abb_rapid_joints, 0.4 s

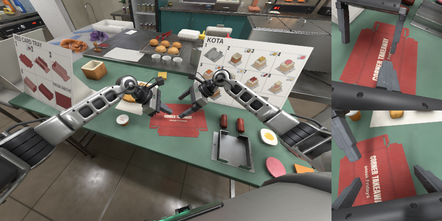R joints 28 44 -28 94 -96 73 -51, 474 -190 42, 18 65 -74, 95 -30 -3, 110. L joints 58 11 -69 77 -91 63 -55, 440 -120 63, -13 -69 -71, -96 26 -8, 0. Torso joints 474. Base. Head -15 49. Camera 115 -20 463, 63 -16 -76, -25 -97 0
T_ROB_R: MoveAbsJ [27.5,44.1,-27.8,94.3,-96.1,73.2,-50.6], vmax, fine, tool0;
T_ROB_R: g_MoveTo 110.0;
T_ROB_L: MoveAbsJ [58.1,11.3,-69.3,77.5,-91.3,62.6,-54.9], vmax, fine, tool0;
T_ROB_L: g_MoveTo 0.0;
Set_torso [473.6];
Set_base [0.0,0.0,0.0];
Set_head [-14.6,49.3];

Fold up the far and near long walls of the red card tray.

T_ROB_R: MoveAbsJ [27.5,44.1,-27.7,94.2,-96.0,73.2,-50.8], vmax, fine, tool0;
T_ROB_L: MoveAbsJ [57.4,6.5,-69.7,68.8,-89.7,62.2,-62.7], vmax, fine, tool0;
Set_head [-14.6,49.2];
